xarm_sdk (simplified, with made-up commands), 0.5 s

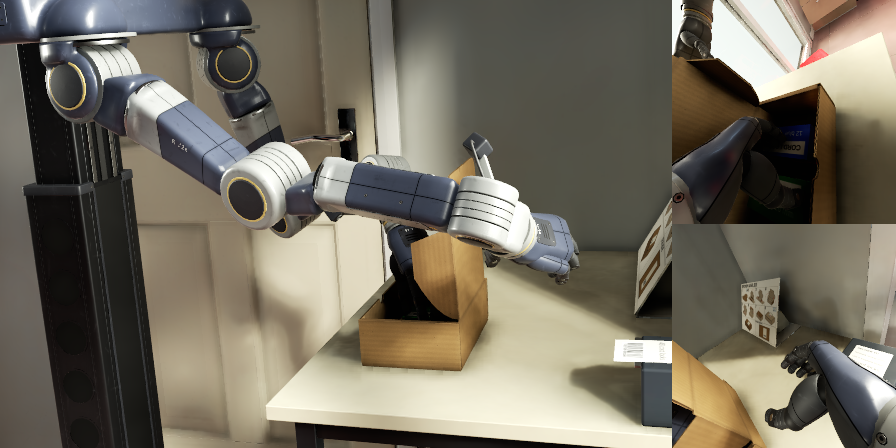R 643 -113 182, -41 71 -57, 86 50 0, 63, tips 15 8 125, 20 86 126, 4 86 126, -12 86 122, -28 88 110. L 455 31 48, 6 3 -100, -58 81 -1, 73, tips 15 -3 124, 21 -91 125, 4 -91 125, -13 -91 121, -27 -91 108. Base. Camera 817 -1288 498, -34 92 -21, 94 33 -7
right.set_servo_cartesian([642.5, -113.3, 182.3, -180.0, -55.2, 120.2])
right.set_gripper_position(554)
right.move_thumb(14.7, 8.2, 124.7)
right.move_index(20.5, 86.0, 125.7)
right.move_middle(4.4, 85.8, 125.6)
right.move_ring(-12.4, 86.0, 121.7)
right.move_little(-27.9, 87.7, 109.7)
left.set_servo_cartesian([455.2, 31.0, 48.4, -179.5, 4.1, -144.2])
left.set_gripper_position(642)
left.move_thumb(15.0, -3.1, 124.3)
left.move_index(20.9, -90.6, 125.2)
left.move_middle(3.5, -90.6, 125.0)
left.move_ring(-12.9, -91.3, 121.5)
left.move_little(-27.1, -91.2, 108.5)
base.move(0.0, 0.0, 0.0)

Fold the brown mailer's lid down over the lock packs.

right.set_servo_cartesian([643.3, -113.5, 181.4, -179.8, -55.3, 120.0])
right.set_gripper_position(850)
right.move_thumb(14.0, -32.6, 110.2)
right.move_index(21.2, 124.0, 111.1)
right.move_middle(4.3, 122.5, 113.1)
right.move_ring(-12.4, 118.7, 112.2)
right.move_little(-29.3, 110.3, 96.8)
left.set_servo_cartesian([454.7, 32.4, 36.9, -179.9, 3.9, -144.2])
left.set_gripper_position(510)
left.move_thumb(16.2, -9.8, 124.4)
left.move_index(21.1, -86.2, 126.4)
left.move_middle(3.5, -90.4, 125.0)
left.move_ring(-12.9, -91.5, 121.5)
left.move_little(-27.7, -92.5, 108.5)
base.move(0.0, 0.1, 0.0)
